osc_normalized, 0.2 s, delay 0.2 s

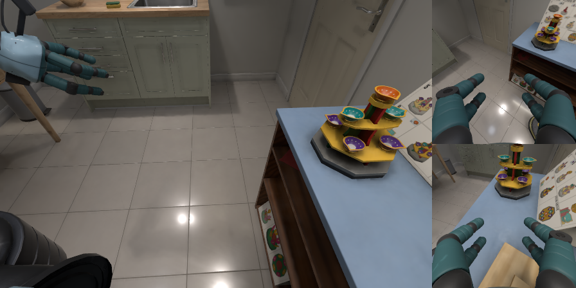R 434 -378 966, 55 61 -56, 75 -67 1, 64, tips 19 -40 131, 19 40 131, -19 40 131, -19 -40 131. L 367 447 1095, 75 -35 -57, -42 -91 0, 64, tips 19 40 131, 19 -40 131, -19 -40 131, -19 40 131. Base. Head 27 45. Camera 123 37 1296, 63 32 -71, 45 -89 0

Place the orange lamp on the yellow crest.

[0.000, 0.000, 0.005, -0.002, 0.001, 0.004, -0.15, 0.000, 0.000, 0.000, 0.000, 0.000, 0.000, 0.000, 0.000, 0.000, 0.000, 0.000, 0.000, 0.000, 0.000, 0.000, 0.000, 0.000, 0.000, -0.15, 0.000, 0.000, 0.000, 0.000, 0.000, 0.000, 0.000, 0.000, 0.000, 0.000, 0.000, 0.000, 0.000, 0.000, 0.000, 0.000, 0.000]
